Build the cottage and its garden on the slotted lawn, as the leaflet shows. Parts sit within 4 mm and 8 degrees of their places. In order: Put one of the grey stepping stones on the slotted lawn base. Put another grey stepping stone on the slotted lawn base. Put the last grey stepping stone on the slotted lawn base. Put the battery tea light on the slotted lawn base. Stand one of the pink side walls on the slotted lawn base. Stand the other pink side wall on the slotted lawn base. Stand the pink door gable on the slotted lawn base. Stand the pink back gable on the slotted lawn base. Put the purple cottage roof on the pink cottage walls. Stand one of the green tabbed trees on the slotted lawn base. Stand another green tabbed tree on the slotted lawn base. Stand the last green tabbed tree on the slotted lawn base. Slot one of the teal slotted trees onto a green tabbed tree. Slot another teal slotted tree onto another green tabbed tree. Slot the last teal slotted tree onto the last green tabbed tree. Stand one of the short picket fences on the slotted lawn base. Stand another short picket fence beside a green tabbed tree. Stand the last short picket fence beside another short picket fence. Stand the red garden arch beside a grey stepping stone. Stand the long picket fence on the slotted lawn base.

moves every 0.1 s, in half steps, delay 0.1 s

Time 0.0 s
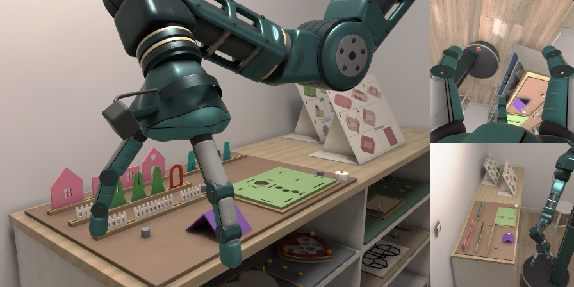C513 R492542354500600500443500582148t500416653i573542653m427542653e539501397

hold
R498500501500502500500t500506500i495497500m505497500
R493500504502506499500t500512500i490494500m510494500
R488500511504514499500t500511500i490494500m510494500
R483498514506522501500t500508500i491495500m509495500
R479498519506528501500t500506500i491495500m509495500
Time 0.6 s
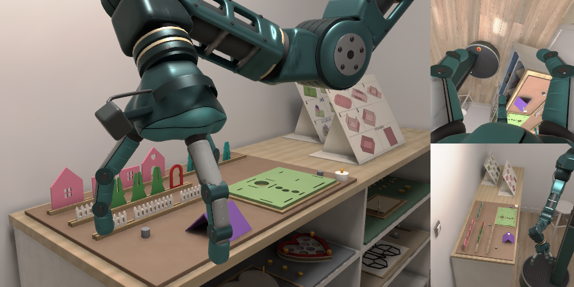C513 R491542354501600501445499584133t500425653i565537653m435537653e538501397

R477500523506534498500t500505500i491495500m509495500
R473500525506536498500t500506500i491495500m509495500
R473500525509538499500t500507500i491495500m509495500
R475500527509538499500t500508500i490494500m510494500
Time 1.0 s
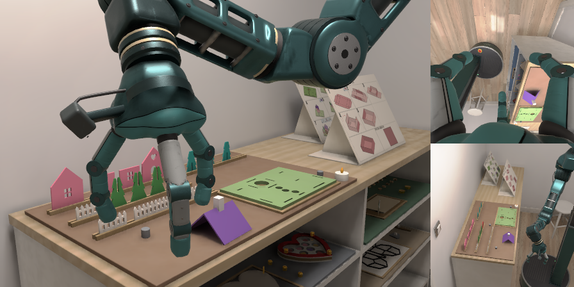C513 R486541360502600506468495595108t500434653i553530653m447530653e537501399

R477502527506536498500t500508500i490494500m510494500
R477502527504536499500t500508500i490494500m510494500
R477502527506538498500t500508500i490494500m510494500
R477502527506538498500t500508500i489494500m511494500
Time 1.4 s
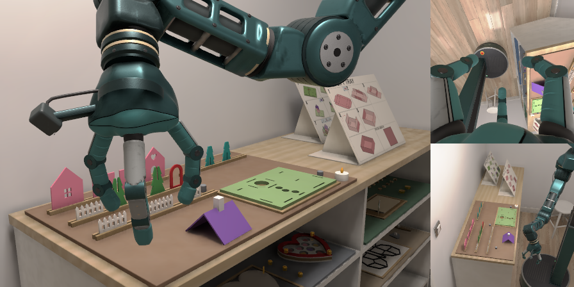C513 R481542365506599510495491599083t500445653i541524653m459524653e536500401

R480502528503536498500t500510500i489494500m511494500
R480504528503536498500t500512500i489493500m511493500
R480504528504538499500t500512500i489493500m511493500
R481504529504538499500t500513499i494497499m506497499
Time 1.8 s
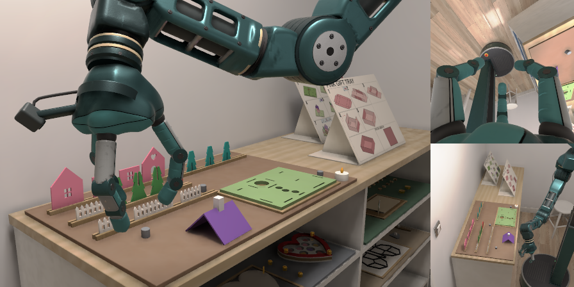C513 R477542371511599511522487597055t500457653i528516653m472516653e535500404

R481504529503536498500t500513499i495497499m505497499
R481506529503536498500t500513500
R481508529503538498500t500502499i494496498m506496498
R484508530503538498500t500508496i485491493m515491493
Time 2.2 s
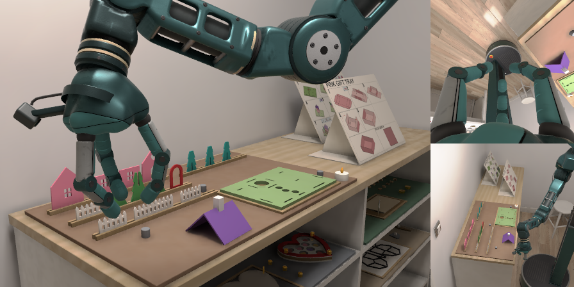C513 R473543378515598510548484586032t500474652i520512652m480512652e534500406

R484508530503538501500t500502500i499500500m501500500
R482508531503538501500t500509498i494497497m506497497
R484510533502536499500t500497502i508504504m492504504
R484510533502536499500t500498502
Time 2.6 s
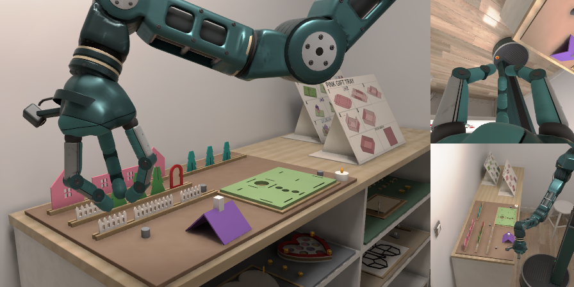C513 R469545384519598507570482569017t500479651i513508650m487508650e533500409

R485512534502538499500t500497502
R486514533503538501500
R486514536503538501500
R488514532503532501500
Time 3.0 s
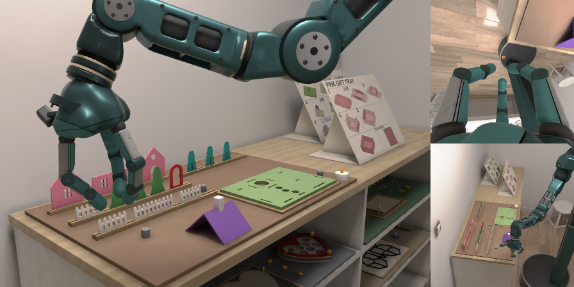C513 R466548391521598502586480547027t500477653i519511652m481511652e533500411

R492508520500518500500
hold
hold
hold
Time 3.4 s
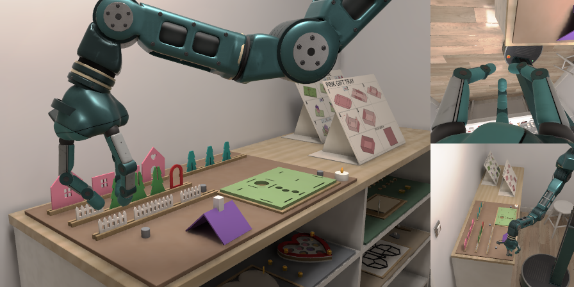C513 R464550396521598499592480533028t500477653i519511653m481511653e533500413

hold
hold
R501502504
R500502507
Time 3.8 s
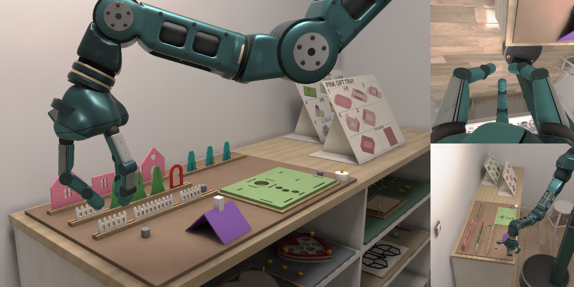C513 R464550396521598499592480533028t500477653i519511653m481511653e533500413

R498504508500502500500
R499502506
hold
hold
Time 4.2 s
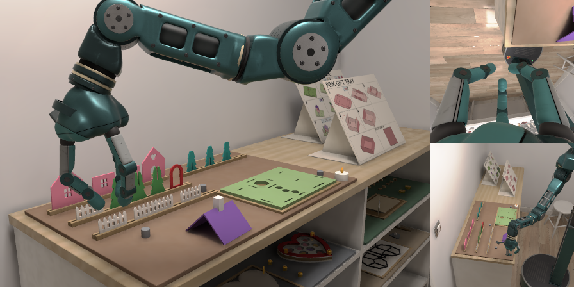C513 R464550397521598499592480533028t500477653i519511653m481511653e533500414

hold
R499502503
R499504506502502499500
R498504508
R497502507500502500500
hold
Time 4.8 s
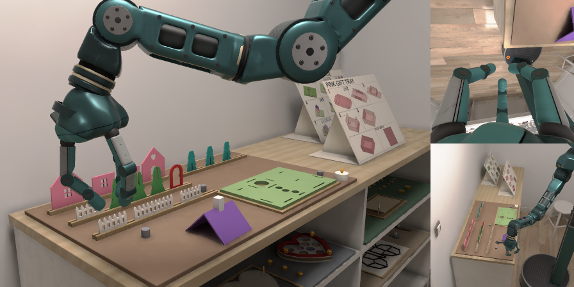C513 R464551398522598500593479532028t500477653i519511653m481511653e532500414

hold
hold
R502500499498496501500
R502502496498490501500
R502504496496480501500
